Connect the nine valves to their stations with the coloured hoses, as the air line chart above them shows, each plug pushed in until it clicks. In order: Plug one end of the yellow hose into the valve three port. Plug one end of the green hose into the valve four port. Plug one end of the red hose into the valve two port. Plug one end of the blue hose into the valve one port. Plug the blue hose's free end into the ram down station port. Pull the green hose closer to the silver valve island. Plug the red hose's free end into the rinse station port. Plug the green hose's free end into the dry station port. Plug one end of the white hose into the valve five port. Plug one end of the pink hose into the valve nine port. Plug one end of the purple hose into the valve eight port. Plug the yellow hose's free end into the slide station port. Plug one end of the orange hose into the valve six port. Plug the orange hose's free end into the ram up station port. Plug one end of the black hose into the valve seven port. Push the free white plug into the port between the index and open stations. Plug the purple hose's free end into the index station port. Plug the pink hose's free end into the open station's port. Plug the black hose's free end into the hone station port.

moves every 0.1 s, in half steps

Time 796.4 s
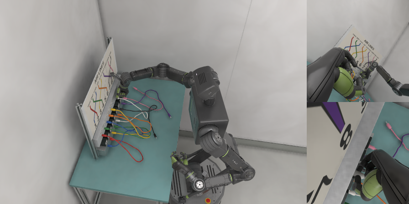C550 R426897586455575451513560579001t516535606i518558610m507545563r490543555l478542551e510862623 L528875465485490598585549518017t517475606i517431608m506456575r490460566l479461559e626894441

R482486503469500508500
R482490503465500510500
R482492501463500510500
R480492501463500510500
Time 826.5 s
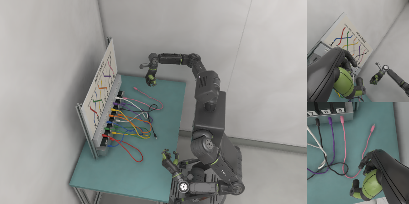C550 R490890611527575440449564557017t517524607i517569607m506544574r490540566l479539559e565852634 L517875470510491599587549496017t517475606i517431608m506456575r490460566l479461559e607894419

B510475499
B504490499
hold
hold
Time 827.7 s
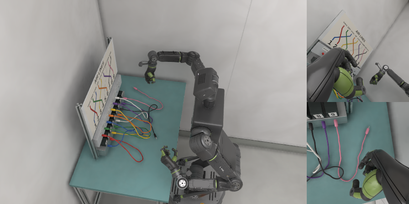C550 R488891615525576440451563560017t517524607i517569607m506544574r490540566l479539559e564852641 L516875473510490599587549496017t517475606i517431608m506456575r490460566l479461559e605894425

R477518521512522498500
R474522525514528497500
R469526530518536497500
R464530535520542500500
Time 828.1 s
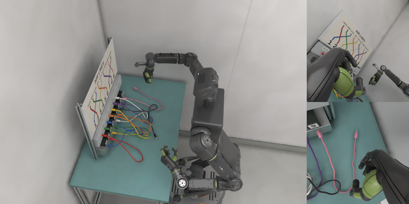C550 R482896622513583445469556577017t517524607i517569607m506544574r490540566l479539559e560854640 L516875474510490599587549496017t517475606i517431608m506456575r490460566l479461559e605894425

R463532540521548502500
R461536542521554504500
R462536544520558508500
R463536542519560513500
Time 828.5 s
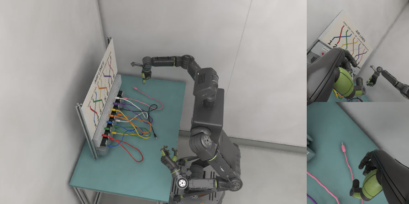C550 R473905632488590458501543590017t517524607i517569607m506544574r490540566l479539559e555858638 L516875473510490599587549496017t517475606i517431608m506456575r490460566l479461559e605894425

R467536541517562515500
R469538539517560515500
R470542534516558517500
R473544530512556520500
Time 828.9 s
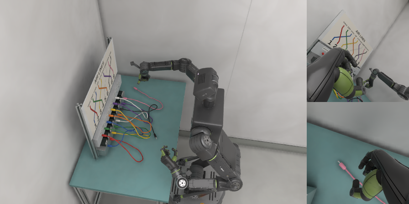C550 R465914642463591479536535586017t517524607i517569607m506544574r490540566l479539559e550863635 L516875473510490599587549496017t517475606i517431608m506456575r490460566l479461559e605894425

R480546522510550520500e485524487
R485544515510544519500e488520488
R489540508507536515500
R493532505505530513500
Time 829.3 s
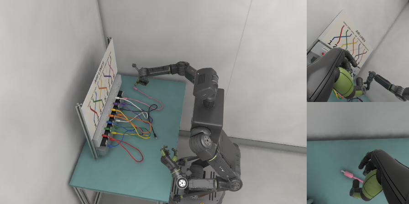C550 R461923646448585498556536574017t517524607i517569607m506544574r490540566l479539559e547868632 L516875473510490599587549496017t517475606i517431608m506456575r490460566l479461559e605894425

R495526505504524509500
R496520503503516507500
R498510500503508504500
hold
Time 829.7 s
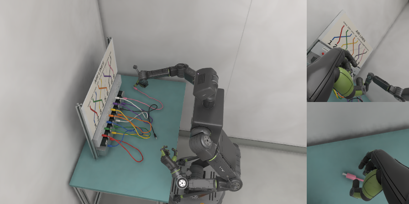C550 R460927647444583506562537569017t517524607i517569607m506544574r490540566l479539559e546871630 L516875473510490599587549496017t517475606i517431608m506456575r490460566l479461559e605894425

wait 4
R500496500
hold
hold
R502498500
hold
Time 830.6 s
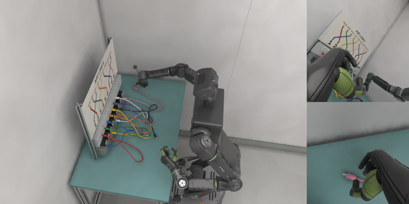C550 R460927647445583505562537569017t517524607i517569607m506544574r490540566l479539559e546871630 L516875473510490599587549496017t517475606i517431608m506456575r490460566l479461559e605894425

R500500498
R496504499507500495500
R493510497514500489500
R489518496519498484500
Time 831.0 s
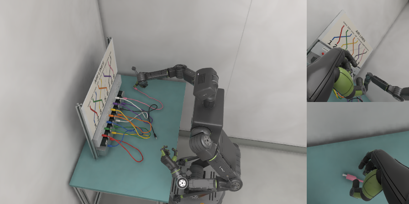C550 R460928647448585510564531571017t517524607i517569607m506544574r490540566l479539559e543872629 L516875473510490599587549496017t517475606i517431608m506456575r490460566l479461559e605894425

R487522496524496479500
R487526496526498477500
R487528498526498479500
R489530498520498486500
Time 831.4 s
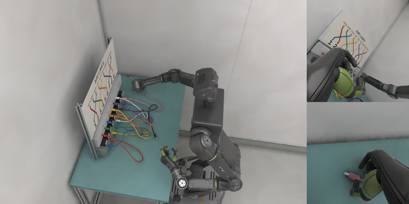C550 R457935647463589526565504576017t517524607i517569607m506544574r490540566l479539559e533875621 L516875473510490599587549496017t517475606i517431608m506456575r490460566l479461559e605894425

R496528499513498491500
R500522500
R500516498
hold
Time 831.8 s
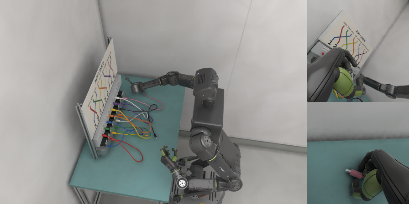C550 R457939648465589530564500577017t517525606i517569607m506544574r490540566l479539559e530877617 L516875473510490599587549496017t517475606i517431608m506456575r490460566l479461559e605894425

R502504498
hold
Ri500501501
Rt500505500i500496501
R502502498
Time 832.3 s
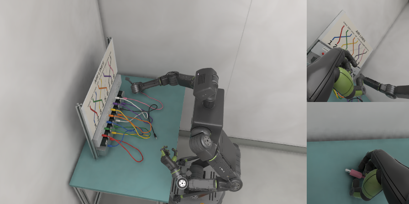C550 R457939648465589530564500577014t517526606i517567608m506544574r490540566l479539559e530877616 L516875473510490599587549496017t517475606i517431608m506456575r490460566l479461559e605894425

Ri500495500
R500502498i500495500
R500500498t500501500i500495500
Rt500502500i500495500
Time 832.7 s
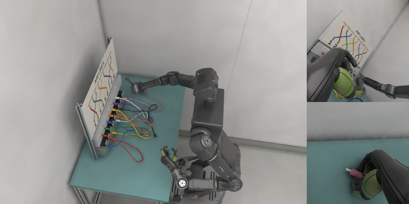C550 R457939648465589529564500577008t517530606i518562608m506544574r490540566l479539559e530877616 L516875473510490599587549496017t517475606i517431608m506456575r490460566l479461559e605894425

Rt500503500i500495500
Rt500503500i500495500
Rt500503500i500495500
Rt501509496i502491496m500500499r500500499l500500499
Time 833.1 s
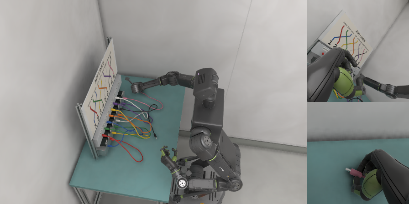C550 R457939647465589529564500577004t517532607i518558608m506544574r490540566l479539559e530877617 L516875473510490599587549496017t517475606i517431608m506456575r490460566l479461559e605894425

Rt503519489i504482488m500500497r500500497l500500497
Rt504527482i506476481
Rt503522486i504479485m500500497r500500497l501501497
R502492500t502517491i503483490m500500497r500500497l501501498
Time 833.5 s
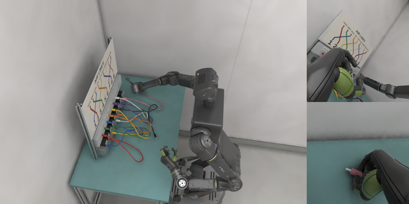C550 R457939647465589529564500577001t518535605i519557607m506544571r490540563l479540556e530877617 L516875473510490599587549496017t517475606i517431608m506456575r490460566l479461559e605894425

R502484500t502513494i503486493m500500497l501501498
R500472500t501511495i502488494m500500497r500500497l500500498
R500462500m500500497l500500498
R500452500i503487492m500500497r500501497l500500498e503478516
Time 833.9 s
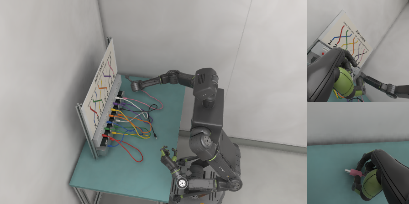C550 R457933647465589529564500577001t517535606i521558609m506544567r490540559l479540553e531875618 L516875473510490599587549496017t517475606i517431608m506456575r490460566l479461559e605894425

R500450500e503476516
R502456500m500500497r500501498l500501498e505480513
R502464498
R502478498
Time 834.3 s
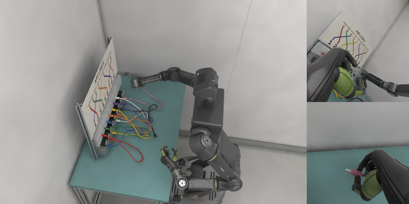C550 R457925647465589529564500577001t517534606i518558608m506544564r490541557l478541551e532871621 L516875473510490599587549496017t517475606i517431608m506456575r490460566l479461559e605894425

Rt503512494m500501499r500501499
R500498500
hold
hold
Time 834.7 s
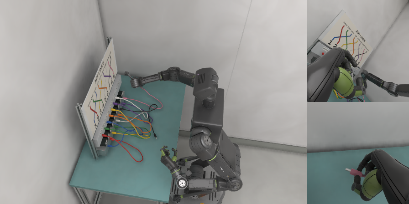C550 R457924647465589529564500576002t518534606i518558608m506545563r490542556l478541551e532871621 L516875473510490599587549496017t517475606i517431608m506456575r490460566l479461559e605894425

hold
hold
R502490489494498501500
R502484481485494505500
R501478473479490506500
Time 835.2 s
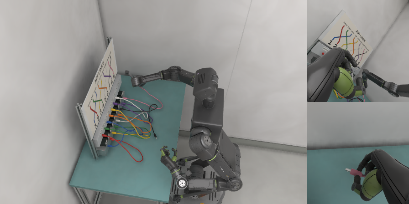C550 R457923645463590524563506578002t518534606i518558608m506545563r490542556l478541551e533870623 L516875473510490599587549496017t517475606i517431608m506456575r490460566l479461559e605894425

R502474467475486507500
R502468457469482510500
R504462448465480511500t502513493i503486491r499501500
R506452438463476511500t502516492i503484490
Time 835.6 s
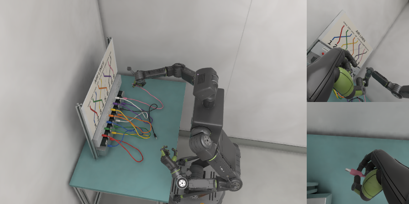C550 R457915634455589495550530581002t518534606i518558608m506545563r490542556l478541551e540868628 L516875473510490599587549496017t517475606i517431608m506456575r490460566l479461559e605894425

R506444427463472511500t502518490i504482488e536482526
R506440417463470511500t503520488i505480486e524482520
R501438412465472511500t504523486i505478483e514488511
R493440412468474512500t504525483i506476481
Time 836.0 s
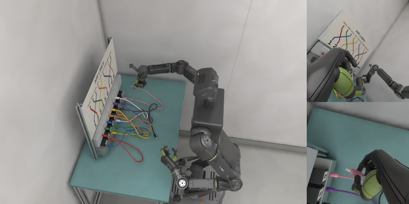C550 R457903615451579463529555578001t517535605i518557608m506545563r490543556l478541551e545865632 L516875473510490599587549496017t517475606i517431608m506456575r490460566l479461559e605894425

R482446416470476514500t504525484
R466462427474482513500
R450478442478490514500t504523485i506477483r500501499
R446492462482498514500t504520487i505479485l500501500
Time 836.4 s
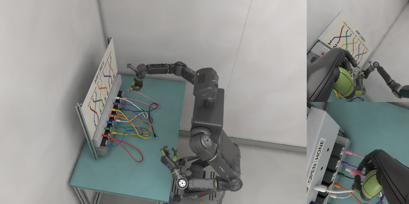C550 R449895599449565444514571569001t517535605i518558608m506545563r490543556l478541551e541866629 L516875473510490599587549496017t517475606i517431608m506456575r490460566l479461559e605894425

R449502477486504513500t503516491i504483489m500501498r500501498l500501499
R459504486490506510500t502512494i503486492
R469502488491504508500t502514493i503485491m500501499r500500499
R482500493t502513493
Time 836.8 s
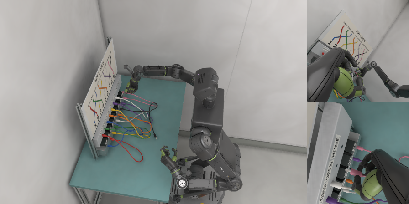C550 R440896596443557441511577563002t517535606i519558608m506546561r490543555l478542550e536869625 L516875473510490599587549496017t517475606i517431608m506456575r490460566l479461559e605894425

Rt502511494i503487492m500500501
R500498500500502500500r500500501
Rl500500501
R502498500
hold
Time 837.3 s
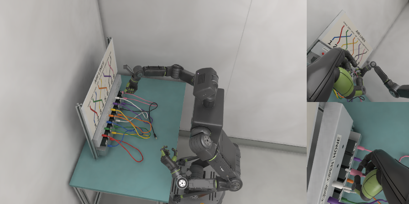C550 R440896596443557441512577563002t518535605i518558608m506546562r490543556l478542551e536869625 L516875473510490599587549496017t517475606i517431608m506456575r490460566l479461559e605894426

hold
hold
hold
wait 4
R498498500500500498500
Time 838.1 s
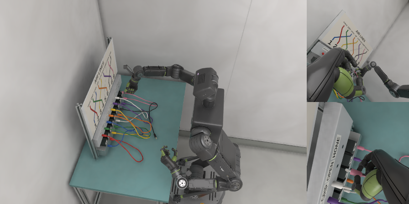C550 R440896596443557441512577563002t518535605i518558608m506546562r490543556l477542551e536869625 L516875473510490599587549496017t517475606i517431608m506456575r490460566l479461559e605894425

R492498502499498496500
R488498500499496494500
R487500498498496492500
R490500500498498492500
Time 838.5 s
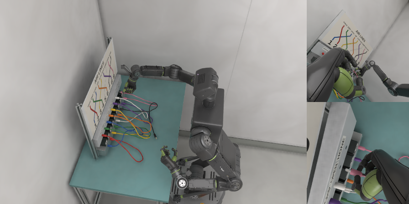C550 R437897597447559439514577563002t518535605i518558608m506546562r490543556l477542551e532868623 L516875473510490599587549496017t517475606i517431608m506456575r490460566l479461559e605894425

R488498500498498492500
R490498500499498494500
R494500501501498496500
R498498500
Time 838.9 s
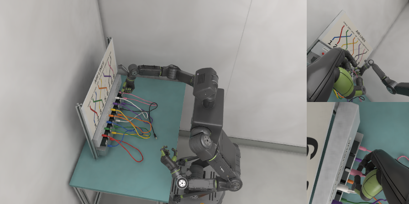C550 R436897597450561439517576563002t518535605i518558608m506546562r490543556l477542551e529867621 L516875473510490599587549496017t517475606i517431608m506456575r490460566l479461559e605894425

R500498500
hold
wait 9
Rt502511496
hold
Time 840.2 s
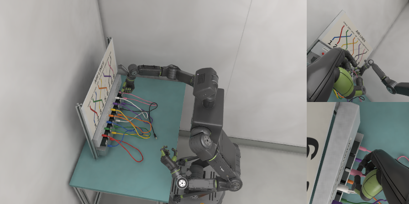C550 R435897597450561439517576563002t518535605i518558608m506546562r490543556l477542551e528867621 L516875473510490599587549496017t517475606i517431608m506456575r490460566l479461559e605894425

hold
hold
hold
hold
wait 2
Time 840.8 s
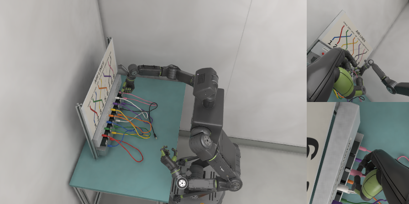C550 R435897597450561439517576563003t517534606i518558608m506546562r490543556l477542551e528867621 L516875473510490599587549496017t517475606i517431608m506456575r490460566l479461559e605894425

hold
R498498498
R496498499
R494498499
R492498502
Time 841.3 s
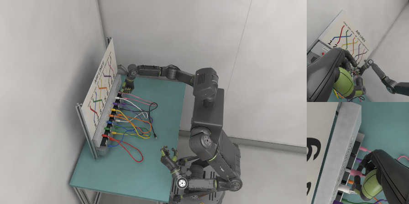C550 R434897597450561439517576563003t517534606i518558608m506546562r490543556l477542551e528867620 L516875473510490599587549496017t517475606i517431608m506456575r490460566l479461559e605894425

R492498502
R494498499
hold
Rt502513494i503486491
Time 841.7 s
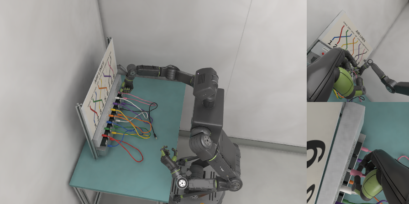C550 R433897597451562439517576563003t517534606i518558608m506546562r490543556l477542551e527866619 L516875473510490599587549496017t517475606i517431608m506456575r490460566l479461559e605894425

Rt503516492i504484489
Rt503518490i504482487
Rt504520488i505480485
Rt504523486i505478483
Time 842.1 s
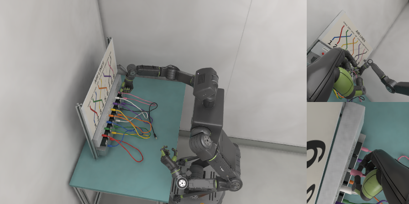C550 R433897597450561439517576563002t517535605i518558608m506546562r490543556l477542551e527866619 L516875473510490599587549496017t517475606i517431608m506456575r490460566l479461559e605894425

Rt504525485i506476481
hold
hold
R496496501500504500500t505524484
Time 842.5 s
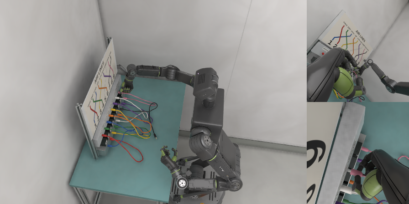C550 R433897597450561439517576563001t517535606i518558608m506546562r490543556l477542551e527866619 L516875473510490599587549496017t517475606i517431608m506456575r490460566l479461559e605894425

R492496502498510502500
R488494502493512507500
R486494503487510509500
R486494503483506507500t504525483i506475481
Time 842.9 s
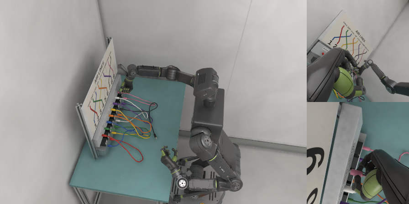C550 R432897598444557439518580558001t517535605i518558608m506546562r490543556l477542551e527868619 L516875473510490599587549496017t517475606i517431608m506456575r490460566l479461559e605894425

R487492505483502509500e507502505
R486488503495500505500
R484486501510500498500
R484488499524500495500
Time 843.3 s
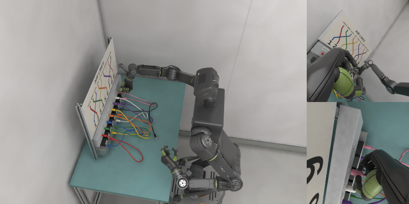C550 R431896598443554438518582555001t515536605i518559608m506546562r490543556l477542551e527867619 L517875473511490599587549496017t517475606i517431608m506456575r490460566l479461559e605894425

R484492499531500494500
R482494499535500491500
R482496499535500491500
R482494499529500492500
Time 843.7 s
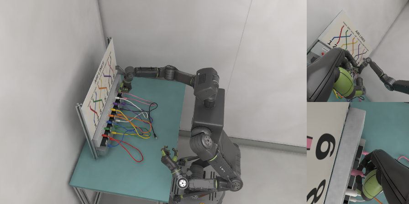C550 R430897599447571453523565572001t514536605i518558608m506546562r490543556l477542551e522863616 L517875473510490599587549496017t517475606i517431608m506456575r490460566l479461559e605894426

R486488501520500496500
R486482501500500502500
R484480501483498507500
R482484503472498512500
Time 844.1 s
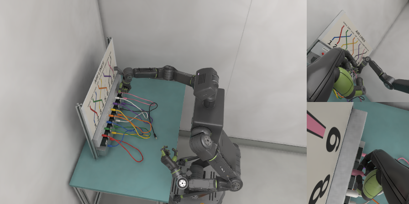C550 R429897599448572455524563573000t513537605i518559609m506546562r490543556l477542551e521863615 L516875473510490599587549496017t517475606i517431608m506456575r490460566l479461559e605894426

R482488503468500514500
R482490501466500515500
R482492501466498515500
R480488502476498511500e507500507
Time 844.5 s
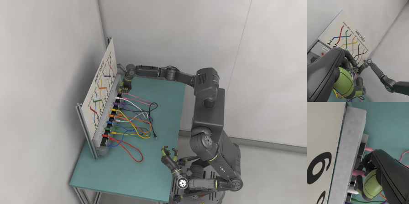C550 R429896598443555439519581556000t513537605i518560608m506546562r490543556l477542551e525867618 L517875473511490599587549496017t517475606i517431608m506456575r490460566l479461559e605894426

R480484502
R478482500506500501500
R480480500516500499500
R488486500516500501500
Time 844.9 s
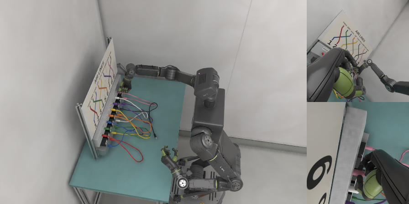C550 R429896598443557440520580557000t512538605i518560609m506546562r490543556l477542551e525866618 L517875473510490599587549496017t517475606i517431608m506456575r490460566l479461559e605894425

R496492499515502503500
R502498500511504504500
R504502499505504505500
R506502499
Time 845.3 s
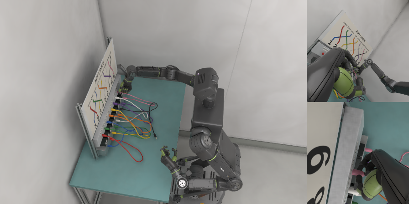C550 R429896598440559446519576562000t514538605i518560609m506546562r490543556l477542551e526866619 L516875473510490599587549496017t517475606i517431608m506456575r490460566l479461559e605894426

R506500499500502502500
Rt506520487i505475483
Rt506519488i505476485
hold
